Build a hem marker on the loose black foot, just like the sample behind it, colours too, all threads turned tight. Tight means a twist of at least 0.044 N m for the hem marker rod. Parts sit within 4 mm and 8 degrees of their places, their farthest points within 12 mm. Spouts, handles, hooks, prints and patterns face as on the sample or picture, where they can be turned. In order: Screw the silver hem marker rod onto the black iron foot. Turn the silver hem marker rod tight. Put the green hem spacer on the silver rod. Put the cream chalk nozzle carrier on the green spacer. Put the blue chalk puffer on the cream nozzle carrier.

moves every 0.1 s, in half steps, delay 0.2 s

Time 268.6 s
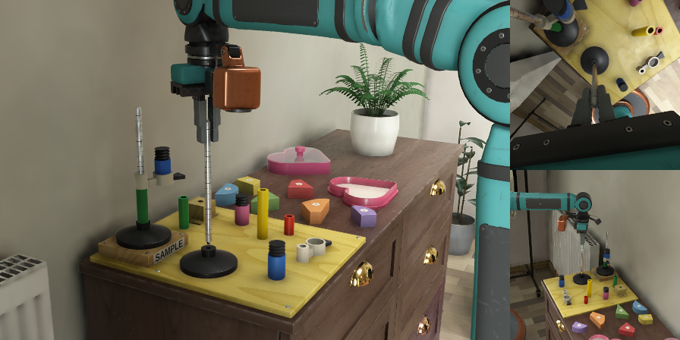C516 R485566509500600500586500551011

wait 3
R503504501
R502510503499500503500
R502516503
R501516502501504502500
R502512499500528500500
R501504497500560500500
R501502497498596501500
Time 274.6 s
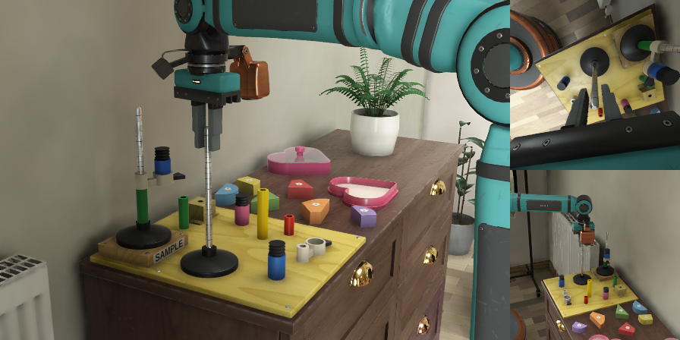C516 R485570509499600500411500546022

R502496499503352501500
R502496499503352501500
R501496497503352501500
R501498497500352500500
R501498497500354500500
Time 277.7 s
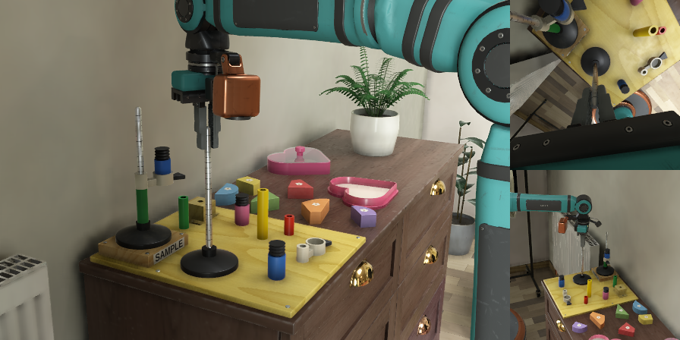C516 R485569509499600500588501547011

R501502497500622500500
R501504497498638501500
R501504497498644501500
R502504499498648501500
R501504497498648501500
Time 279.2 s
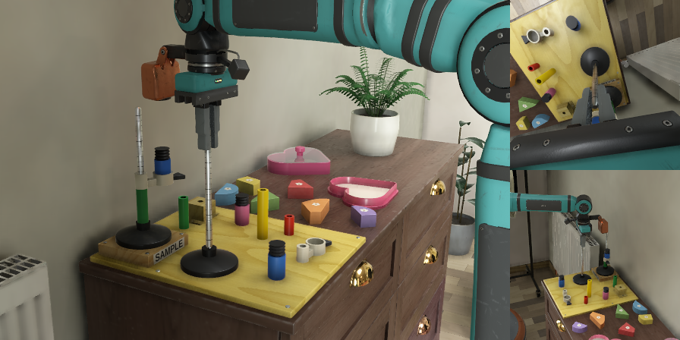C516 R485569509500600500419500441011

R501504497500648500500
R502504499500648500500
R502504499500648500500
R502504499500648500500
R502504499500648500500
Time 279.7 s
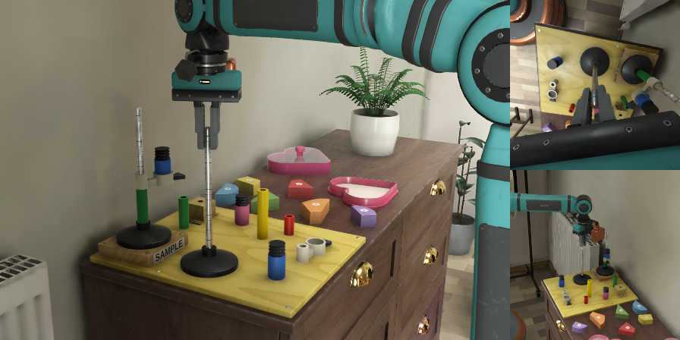C516 R485569509500600500405500530011

R502504499498648501500
R502504499498650501500
R502504499498650501500
R501504497498648501500
R501504497498644501500
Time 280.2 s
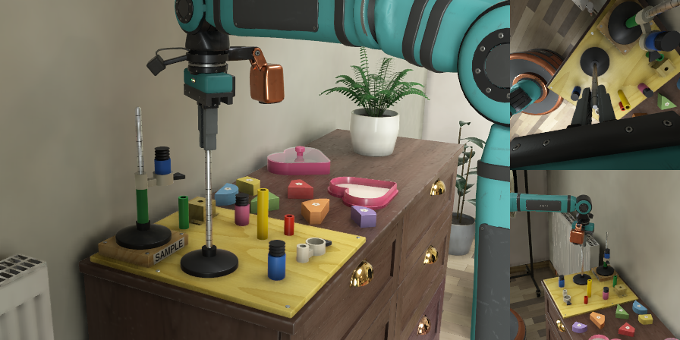C516 R485569509500600500478500598011

R501504497498630501500
R501504497498608501500
R501504497498572501500
hold
hold
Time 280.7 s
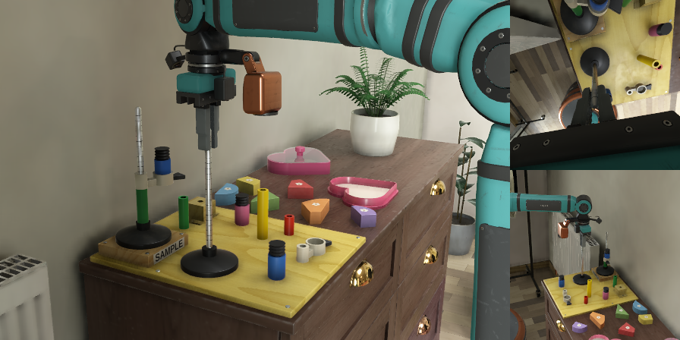C516 R485569509500600500562500579011

hold
hold
hold
R501504497498500501511
hold
hold
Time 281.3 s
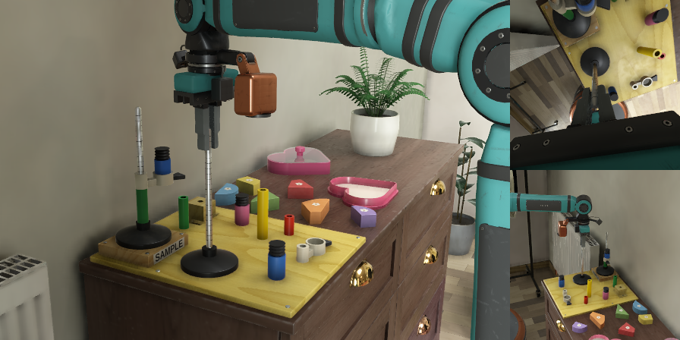C516 R485569509500600500564500577012

R502498499
R502496499501484502500
R502496499501456502500
R502498499503422501500
R502498499502390499500
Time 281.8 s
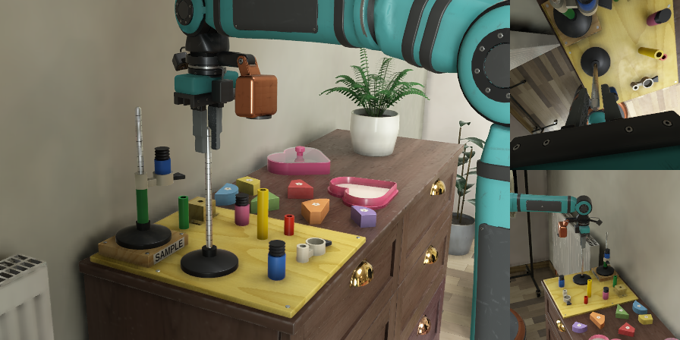C516 R485570509499600500558501581022

R502498499502368499500
R502496499502358499500
R502496499500354500500
R501496497501352502500
R501498497501352502500
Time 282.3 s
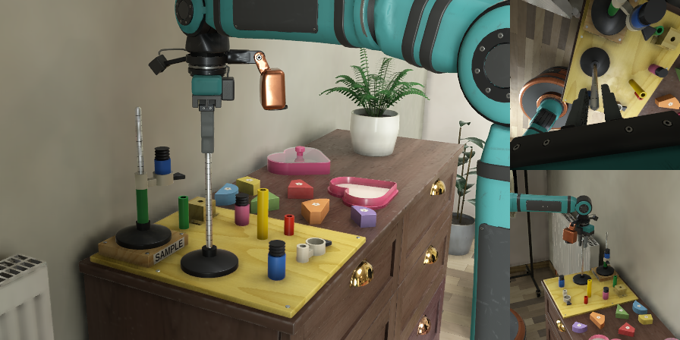C516 R485570510499600500465500594022

R502498499503352501500
R502498499503352501500
R502496499503352501500
R501496497503352501500
R502496499503352501500
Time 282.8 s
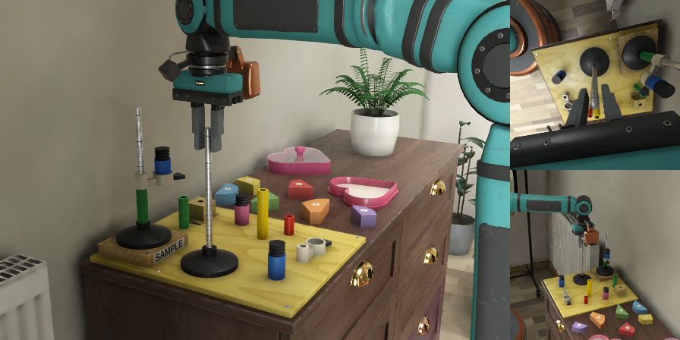C516 R485570510499600500404499527022

R502498499502352499500
R502498499500352500500
R501498497500352500500
R501496497501354502500
R502496499501354502500
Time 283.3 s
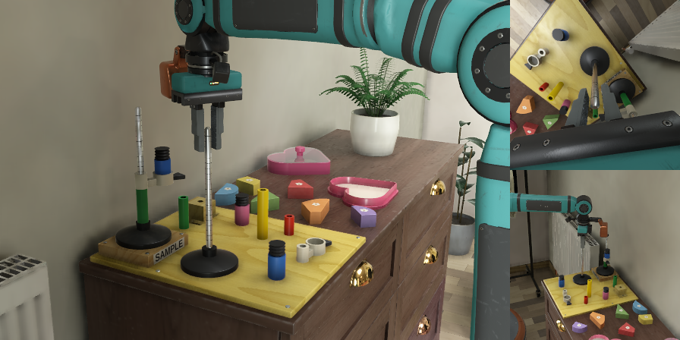C516 R485570510500600500429500430022

R502496499501352502500
R502498499500352500500
R502498499500352500500
R502498499502352499500
R502496499502352499500
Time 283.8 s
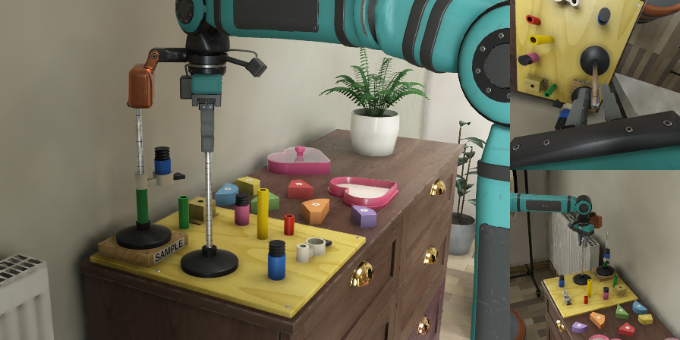C516 R485570510499600500534500406022

R501496497500352500500
R501496497500352500500
R502498499500352500500
R502498499500352500500
R502498499500362500500
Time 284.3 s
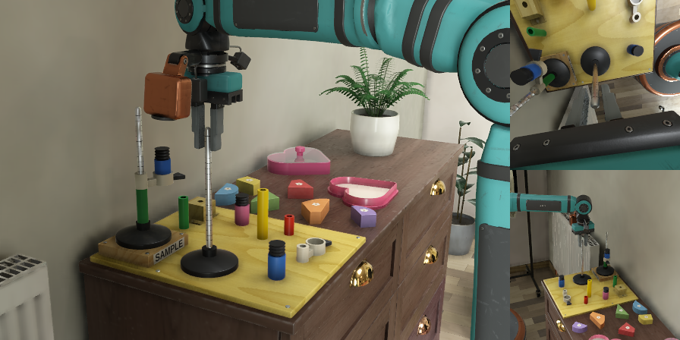C516 R485570509499600500596501472022

R502498499500380500500
R502498499502412499500
R502498499502448499500
hold
hold
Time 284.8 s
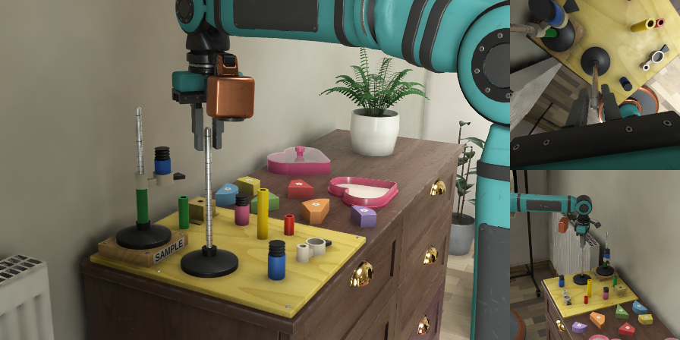C516 R485570510499600500588501548022

hold
R501496497
hold
hold
R502498499500500500488
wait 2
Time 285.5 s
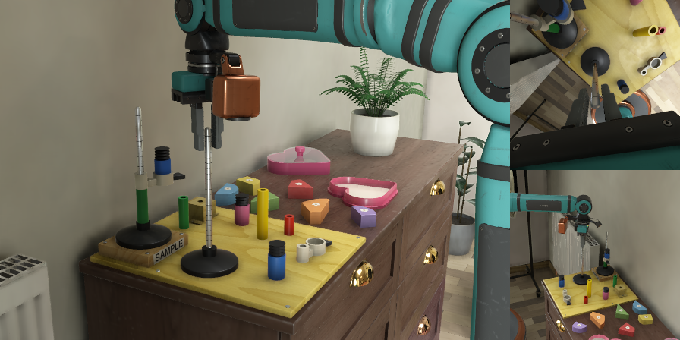C516 R485569510500600500587500550011

R502498499501500502497
hold
hold
R501500497500516500500
R501500497500542500500
R501502497500578500500
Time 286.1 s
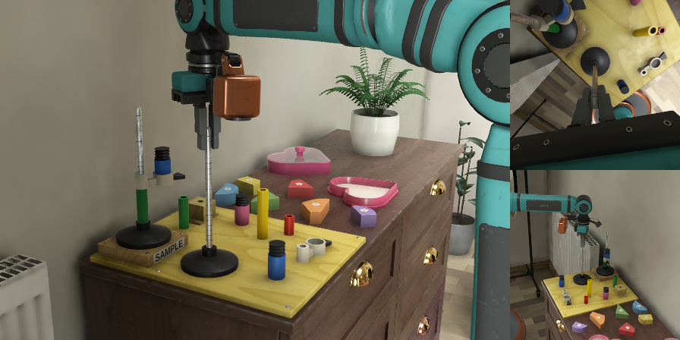C516 R485569510500600500587500550011

R502504499498610501500
R502504499498632501500
R502504499498644501500
R501504497498648501500
R501504497498648501500
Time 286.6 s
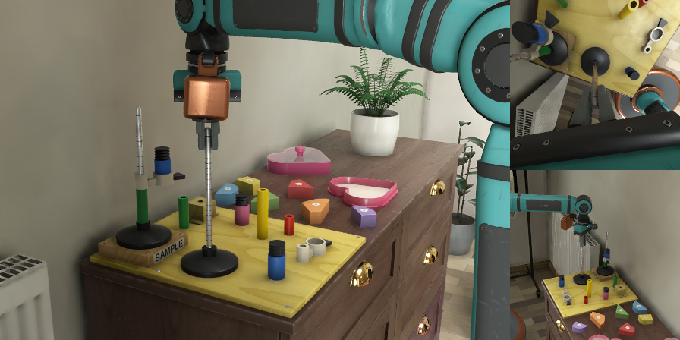C516 R485570510500600500599500489011

R501504497498648501500
R501504497498648501500
R501504497499648503500
R501504497499650503500
R499504498499650503500
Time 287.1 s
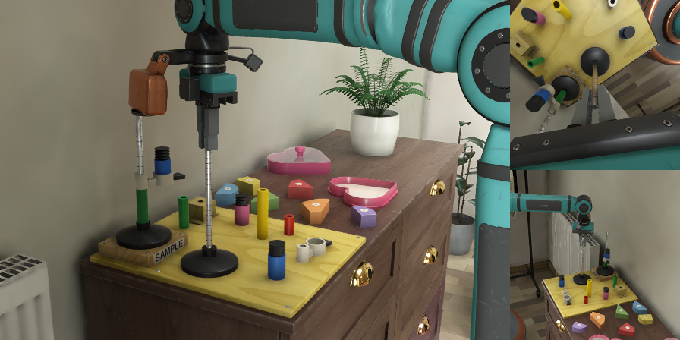C516 R485570510500600500531500405011

R499504498499650503500
R499504498499648503500
R500506500499648503500
R500506500499648503500
R500506500501648502500
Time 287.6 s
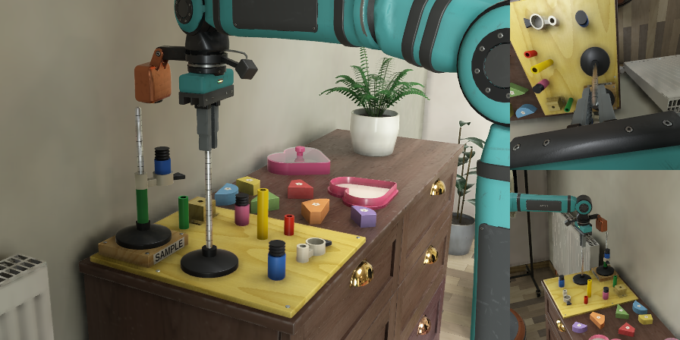C516 R485570509500600500441500419011

R500506500500648500500
R500506500500650500500
R502506499500650500500
R502506499500650500500
R502506499500648500500
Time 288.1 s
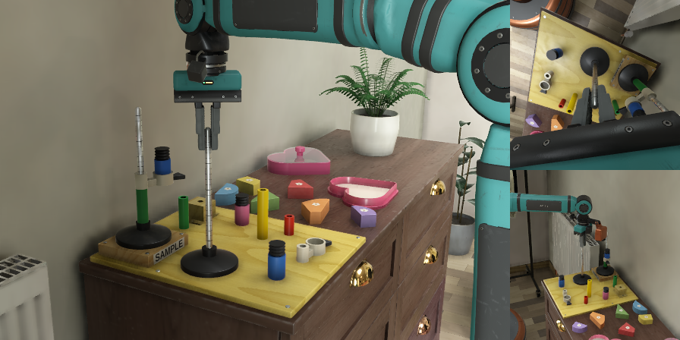C516 R485570510500600500400500510011

R502506499498648501500
R502506499498648501500
R501506497498648501500
R501506497498650501500
R501506497498650501500
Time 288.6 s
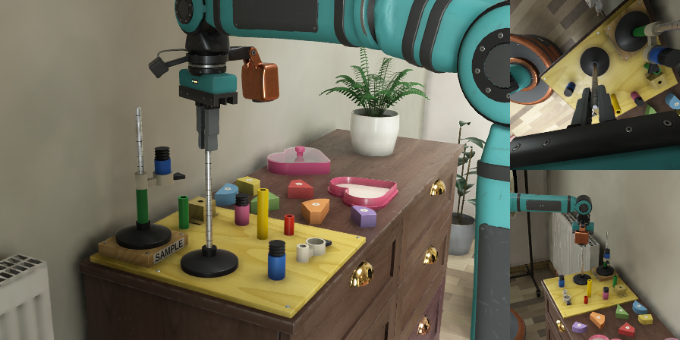C516 R485570510500600500468500595011

R502506499498640501500
R502506499498622501500
R502506499498590501500
R501506497498554501500
hold
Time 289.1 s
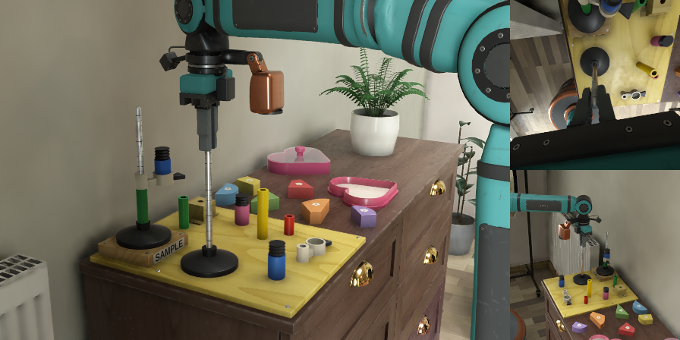C516 R485570510500600500551500586011

hold
hold
hold
R502506499499500503511
hold
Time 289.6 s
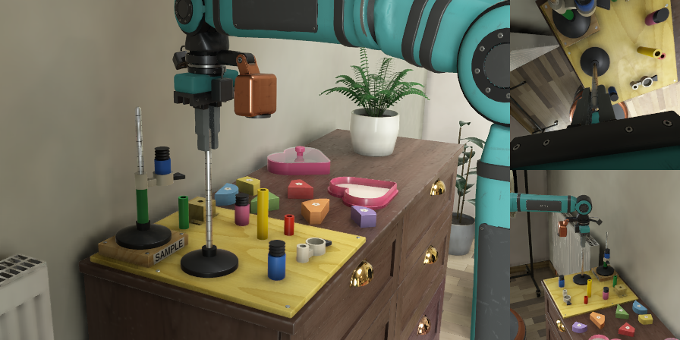C516 R485570510500600500564500577011

hold
R502496496500500500500
R501496497500494500500
R501496497500470500500
R502498499500440500500
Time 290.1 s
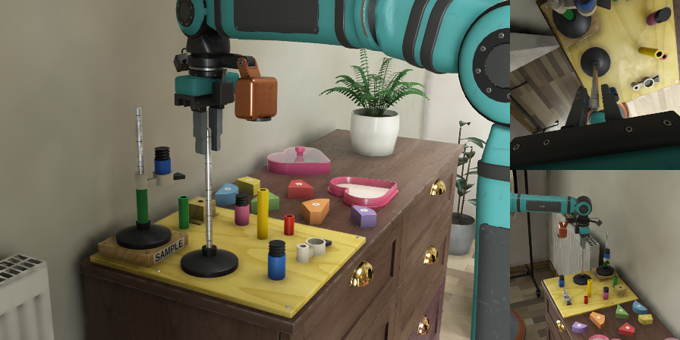C516 R485571509499600500564501577022

R502496499502406499500
R502496499502378499500
R502496499503362501500
R502498499501354502500
R502498499501354502500
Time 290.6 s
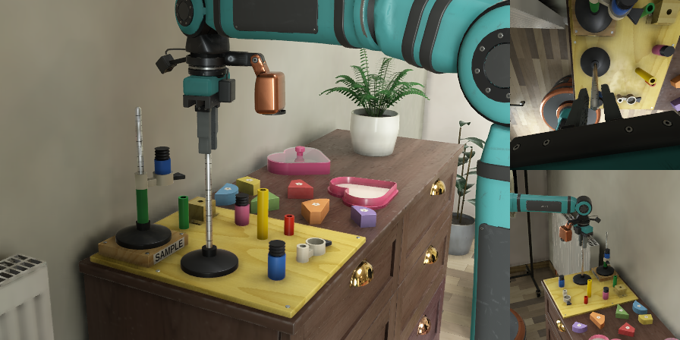C516 R485571510499600500495500600022

R502498499502352499500
R502496499503352501500
R501496497503352501500
R501496497503352501500
R501498497503352501500
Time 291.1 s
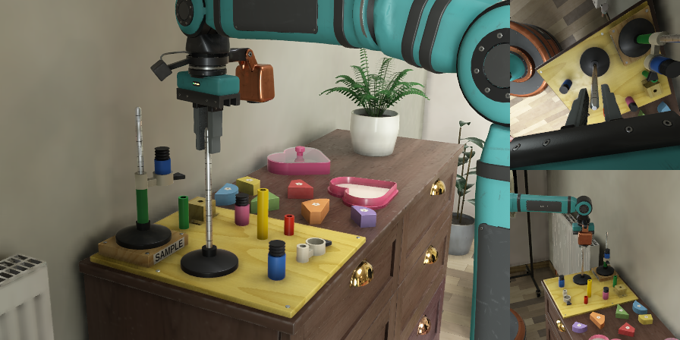C516 R485570510499600500416500555022

R502498499502352499500
R502498499500352500500
R502496499500352500500
R502496499501354502500
R502496499501354502500
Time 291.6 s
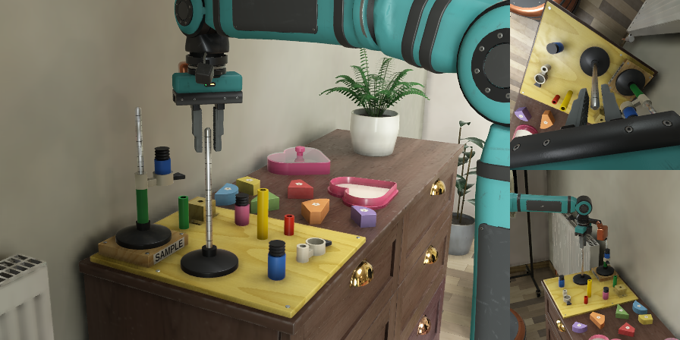C516 R485570510500600500411500455022

R502498499501352502500
R501498497500352500500
R501498497500352500500
R501496497500352500500
R502496499501352502500
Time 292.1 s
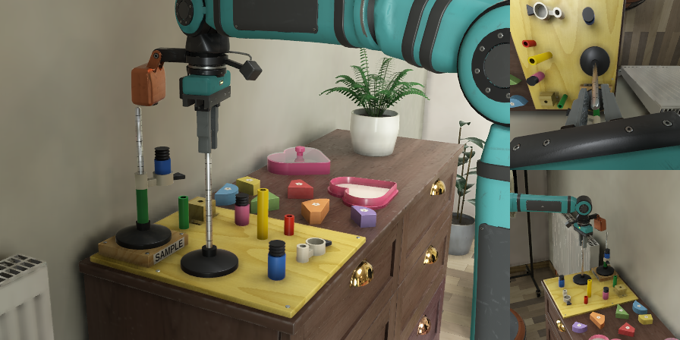C516 R485570510500600500493500400022

R502496499501352502500
R502498499501352502500
R502498499502352499500
R502498499502352499500
R502496499502354499500
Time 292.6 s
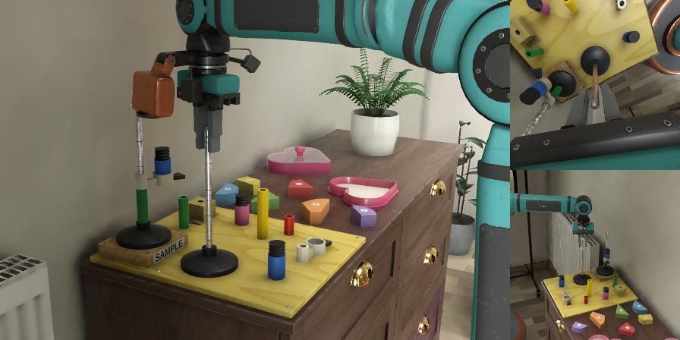C516 R485570510499600500583501444022

R502496499500356500500
R502496499500370500500
R502498499500392500500
R501498497502430499500
R501498497502464499500
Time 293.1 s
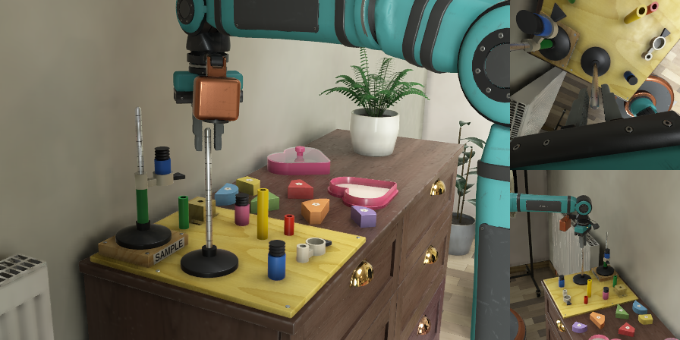C516 R485570510499600500591501541022

hold
hold
R502498499
hold
R502498499500500500488
hold
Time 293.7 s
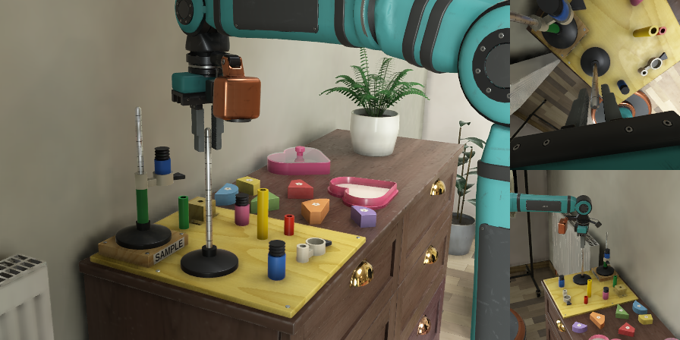C516 R485570510499600500587500550022

hold
R502498499500500500497
R502498499500516500500
R502500499500542500500
R502502499498578501500
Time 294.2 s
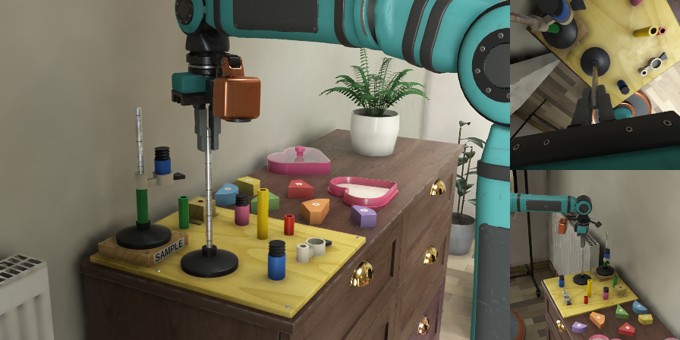C516 R485570510500600500588500547010

R502502499498610501500
R501504497498632501500
R501504497498642501500
R501504497498646501500
R501504497498648501500
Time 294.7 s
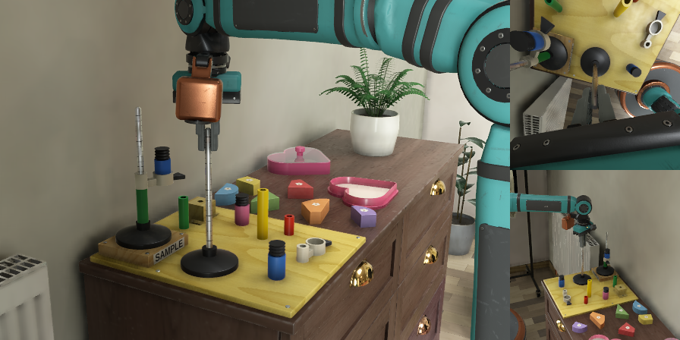C516 R485570510500600500598500479010

R501504497498650501500
R501504497498650501500
R501504497499648503500
R502504499499648503500
R500504500499648503500
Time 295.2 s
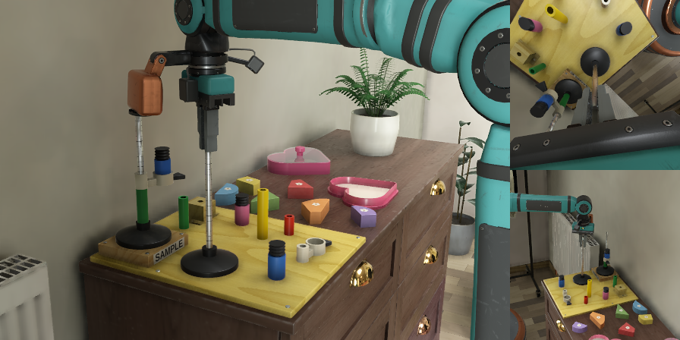C516 R485570510500600500521500402010

R500504500499648503500
R499504498499648503500
R499504498499648503500
R499504498501648502500
R500504500501648502500
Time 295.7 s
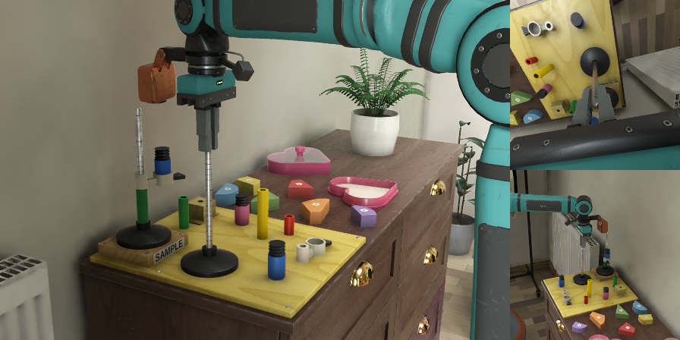C516 R485570510500600500426500433010

R502504499501650502500
R502504499501650502500
R502504499500650500500
R500504500500648500500
R500504500500648500500
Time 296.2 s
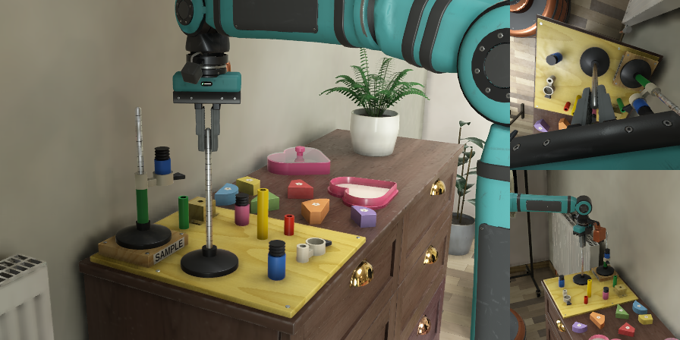C516 R485570510500600500405500530010

R502504499500648500500
R501504497498648501500
R501504497498648501500
R501504497498648501500
R502504499498650501500
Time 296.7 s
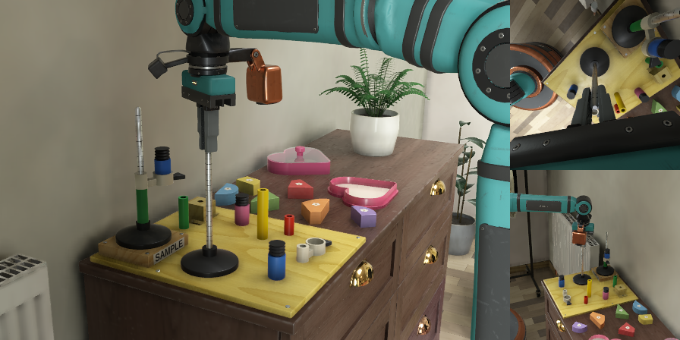C516 R485570510499600500478500598011

R502504499498640501500
R502504499498622501500
R501504497498590501500
R499504498498554501500
hold
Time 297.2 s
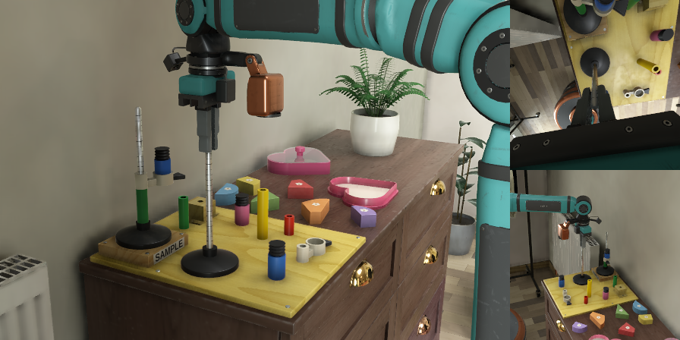C516 R485570510499600501559500581011

hold
R502504499
hold
R502504499500500500511
hold
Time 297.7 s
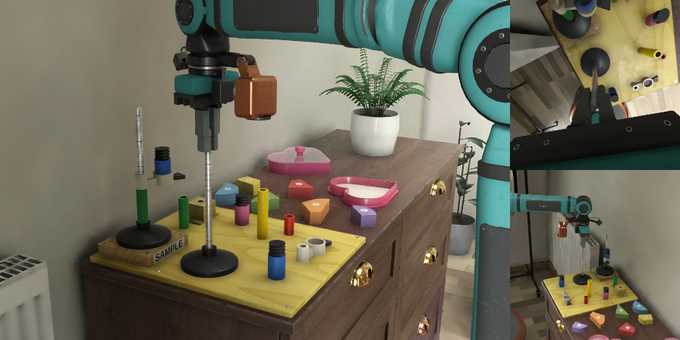C516 R485570510499600500564500577011

hold
hold
R502496496498494501500
R501498497500464500500
R502498499500428500500
R502498499500392500500
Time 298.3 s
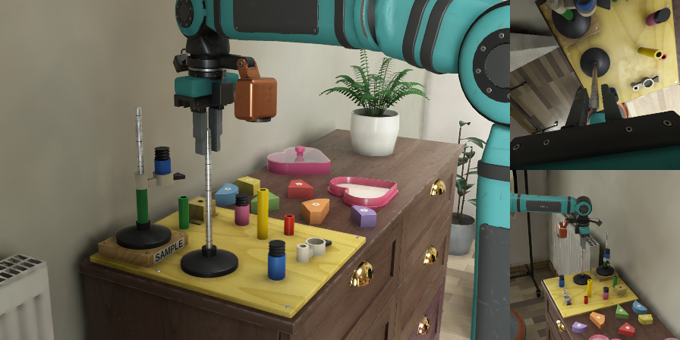C516 R485571510499600500561501579022

R502496499500370500500
R502496499502360499500
R501496497503354501500
R501496497503352501500
R501496497503352501500
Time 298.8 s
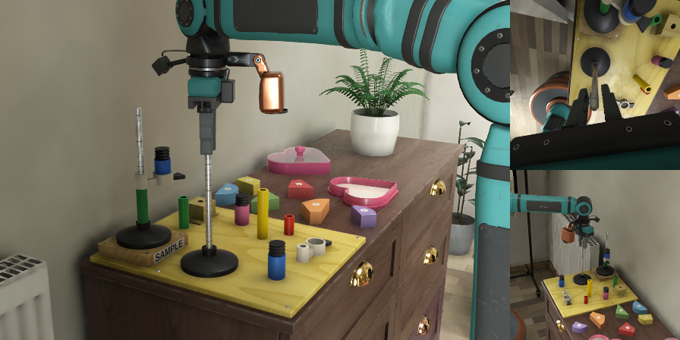C516 R485571510499600500489500599022

R502498499503352501500
R502498499502352499500
R502498499500352500500
R502496499500352500500
R502496499501354502500
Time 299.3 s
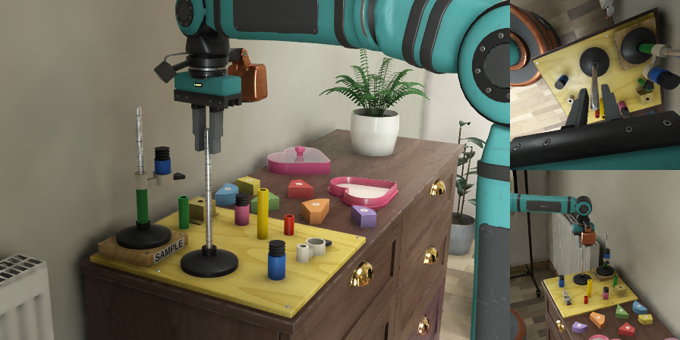C516 R485571510500600500405500531022

R502496499501354502500
R501496497501352502500
R501496497503352501500
R501496497503352501500
R503496498501352502500
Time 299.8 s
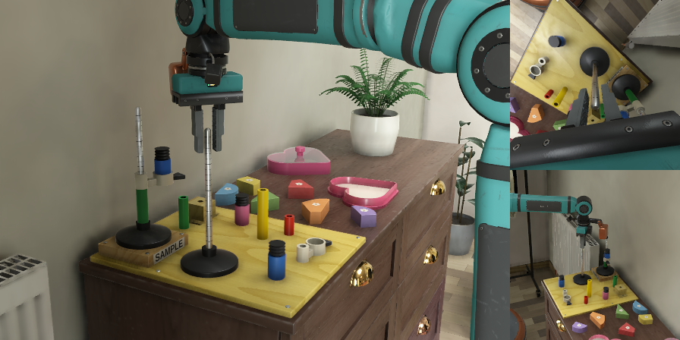C516 R485571510500600500419499442022

R502498499500352500500
R502498499500352500500
R502498499500352500500
R502496499500354500500
R502496499500364500500
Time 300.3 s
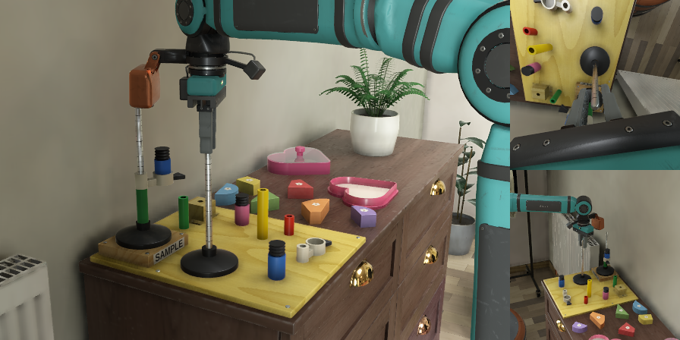C516 R485570510499600500520500402022

R502496499500382500500
R502498499500418500500
hold
hold
hold
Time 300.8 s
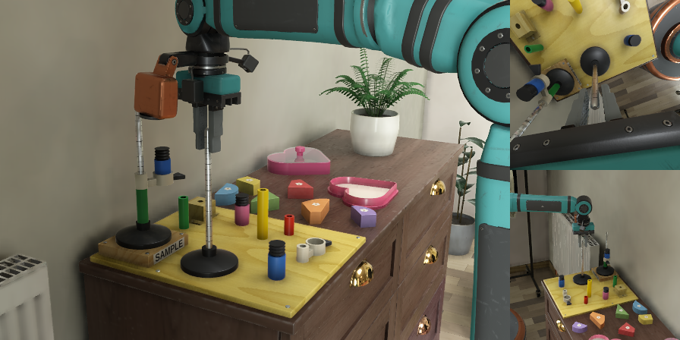C516 R485570510499600500581500442022

hold
hold
R501498497501500502488
hold
hold
R502498499500500500497
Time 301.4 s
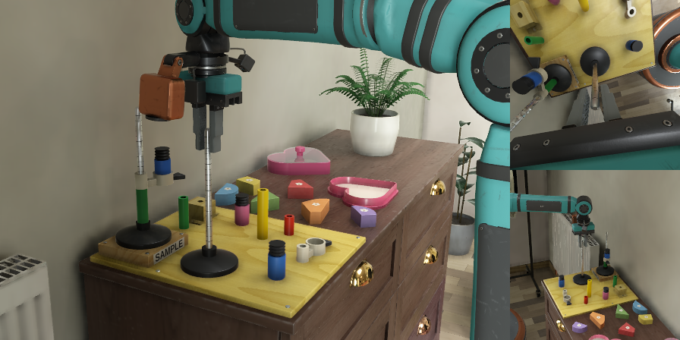C516 R485570510499600500582500443011

R502498499500518500500
R502500499500552500500
R501502497500590500500
R501502497500620500500
R502504499500638500500
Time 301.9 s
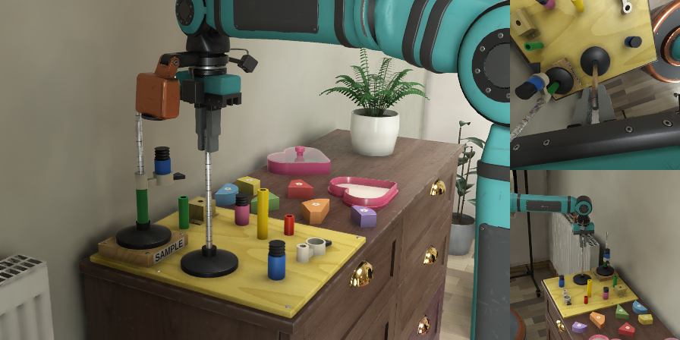C516 R485570510499600500567500426011

R502504499500646500500
R502504499498648501500
R502504499498648501500
R501504497498648501500
R501504497500648500500
